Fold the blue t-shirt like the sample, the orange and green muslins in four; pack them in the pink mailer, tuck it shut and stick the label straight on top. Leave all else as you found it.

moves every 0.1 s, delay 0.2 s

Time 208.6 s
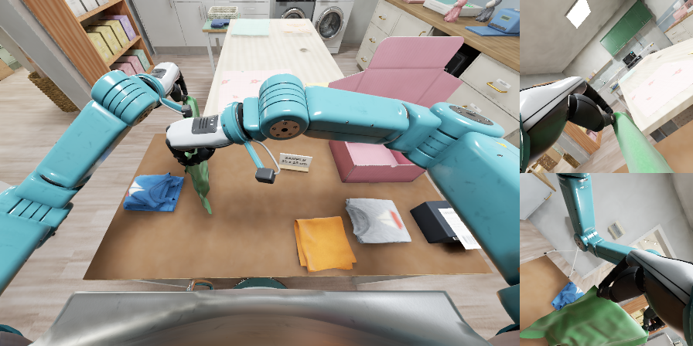C554 R466573308455588516411456492000t514538625i517550625m506545563e581554304 L449573370499584555501555416000t516460623i516446624m507455563e399579281 E500554

R523517506499501497500e521500493 L524516507497500500500
R524517505499500497500 L524516507496500500500
R524516506498500497500 L524516508496500500500
R524516507498501496500 L524516508496500500500
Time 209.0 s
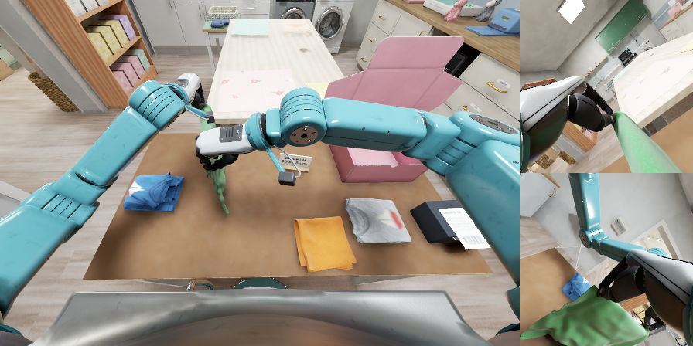C554 R477581311459590515409460494000t514538625i517550625m506545563e590555301 L460581373499587550501550413000t516460623i516446624m507455563e408582285 E500554

R524516507499501496500 L524516507497500500500
R524516506499500496500 L524516507496500500500
R524516506498500496500 L524516507496500500500e520498509
R524516507498501496500 L524515507496500500500
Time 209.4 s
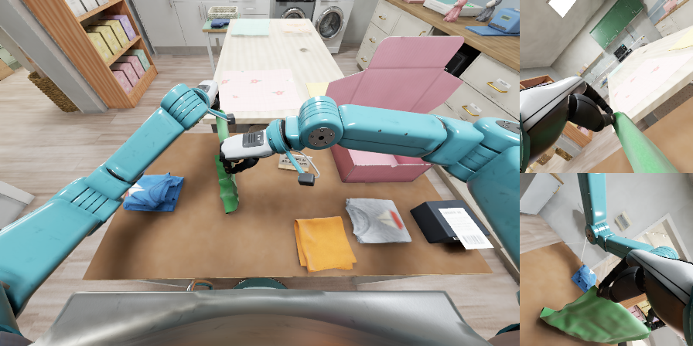C554 R486587313463592514407463495000t514538625i517550625m506545563e597555297 L469587375499589546501546411000t516460623i516446624m507455563e418583289 E500554

R524515507499501496500 L524515507496500500500
R524515507499500496500 L524515507495500500500
R524515507498500496500 L524515508495500500500
R524514507498500496500 L525515507496501500500
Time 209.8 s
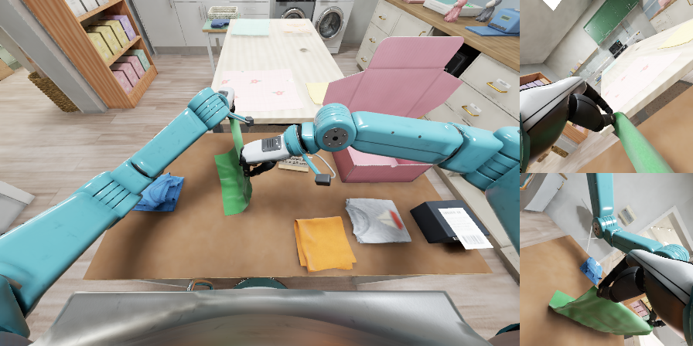C554 R498595317469594512405469497000t514538625i517550625m506545563e604556293 L480595378499592539501539408000t516460623i516446624m507455563e427583293 E500554

R525514507499501497500 L525514507496501500500
R525514507499501497500 L525513507496500500500
R525513506499500496500 L525513507496500500500
R522512506499500497500e509498492 L523512506497500500500
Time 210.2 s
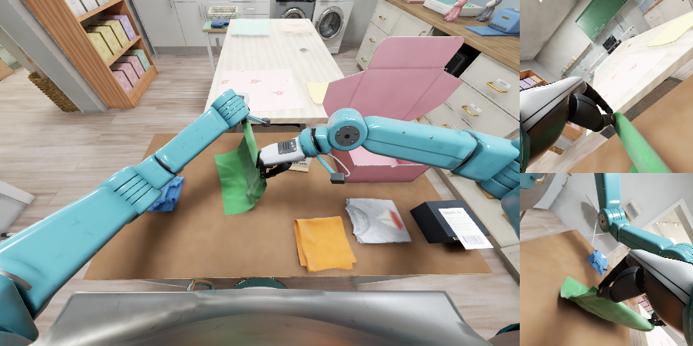C554 R507600319473596510404473498000t514538625i517550625m506545563e609558288 L490600381499594533501533406000t516460623i516446624m507455563e438581295 E500554

R519510506499500497500 L520510506498500500500
R515508504 L515507505498500500500
R511506503 L510506503
L505503501
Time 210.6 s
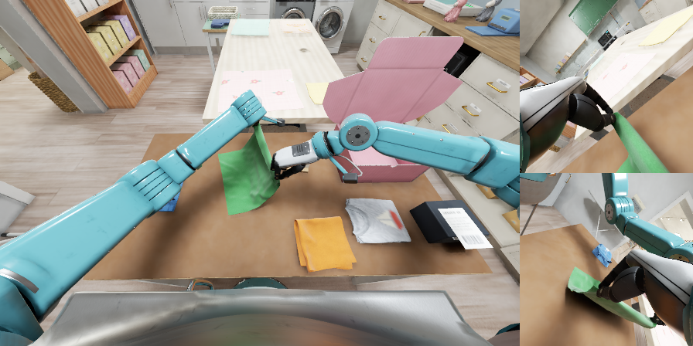C554 R517606322477597509403477498000t514538625i517550625m506545563e612558285 L499606384499596528501528404000t516460623i516446624m507455563e447578297 E500554

R501500500
hold
R500500500
hold
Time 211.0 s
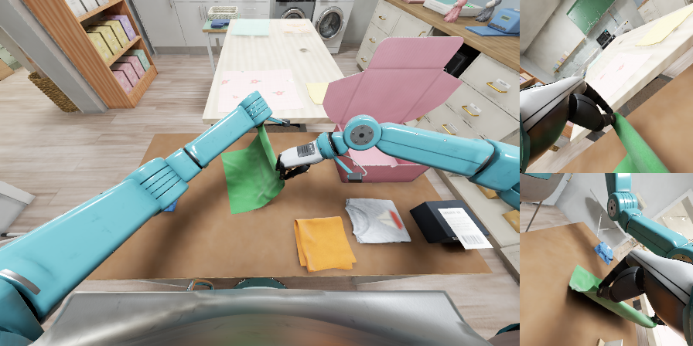C554 R518606322478597509403478498000t514538625i517550625m506545563e613558285 L501606384499596528501528404000t516460623i516446624m507455563e449578297 E500554

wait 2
R497502499500500499500 L498502500499499499500
R493503499 L495503499
R488505498500498498500 L490505498498498499500
R484507497499498498500 L486507497497497499500
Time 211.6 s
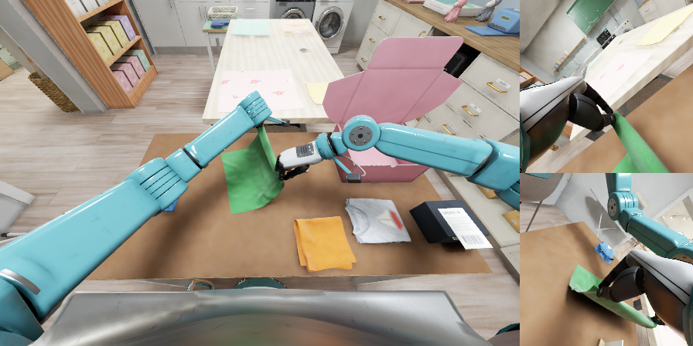C554 R516607322478597509402478498000t514538625i517550625m506545563e612558286 L500607384500596527502527404000t516460623i516446624m507455563e448579296 E500554

R481509496499498497500 L483509496497497499500
R479510496499498497500 L481510496497498499500
R477510496499499497500 L479510495496498500500
R477510495499500497500 L479510495495499500500e483503499
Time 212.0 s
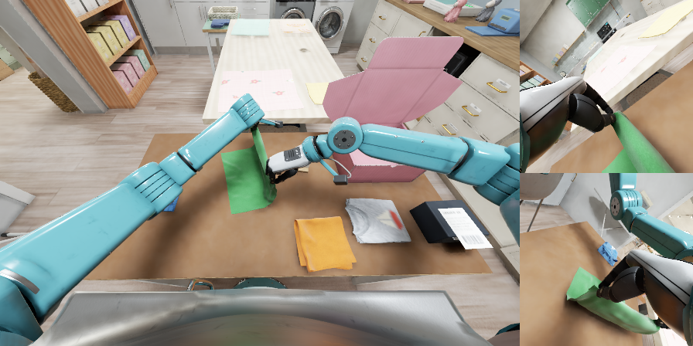C554 R509610320482598506402482495000t514538625i517550625m506545563e605560291 L493611382500597523506523403000t516460623i516446624m507455563e443581295 E500554

R477509495499500497500e479500514 L478509495495500500500
R476509495499500496500 L477509495495500500500
R476509495499500496500 L477509495495500500500
R478510494499500496500 L478511495495500500500
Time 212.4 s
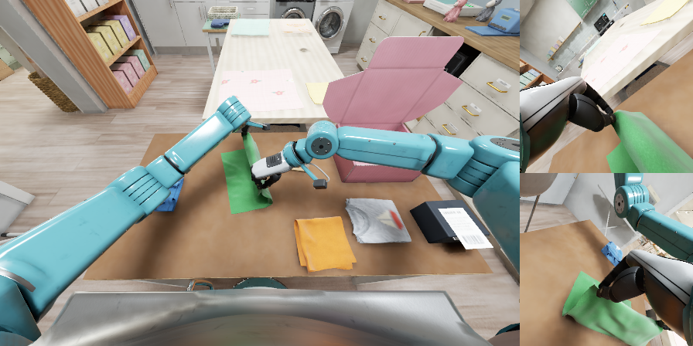C554 R498615318488599504401488495000t514538625i517550625m506545563e596560296 L483615379500599516507516401000t516460623i516446624m507455563e436583294 E500554

R479512495499500497500 L479512496495500500500
R480514495499501496500 L480514496495500500500
R481516495499501496500 L481516496495500500500
R481518495499500496500 L482518496495500500500
